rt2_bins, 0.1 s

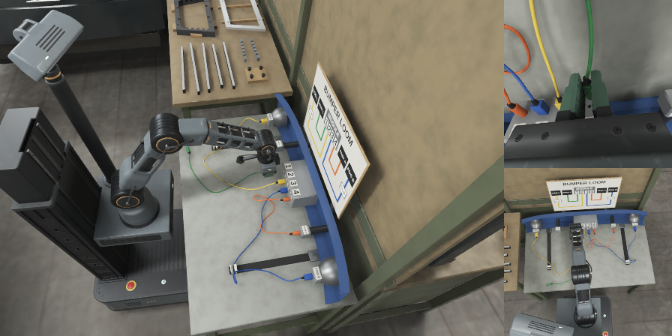R 583 53 62, 12 1 -99, -6 100 0, 12. Base. Camera 401 -647 1092, 10 57 -81, 99 -13 3

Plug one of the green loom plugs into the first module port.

0 129 128 128 128 128 128 255 128 128 128
